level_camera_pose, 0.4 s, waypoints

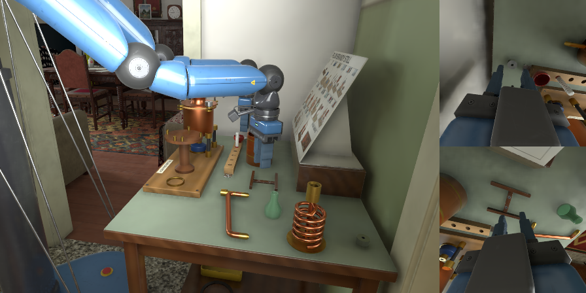R 126 321 742, 0 100 -1, 31 -1 -95, 30. L 106 334 1112, 0 100 0, -19 0 -98, 40. Base. Camera 1176, 1 35 94, 100 -2 0
R531580436500600499531499405030 L527583528500600500481500402040 B500500500

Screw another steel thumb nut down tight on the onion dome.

L527594528500600500481500402040
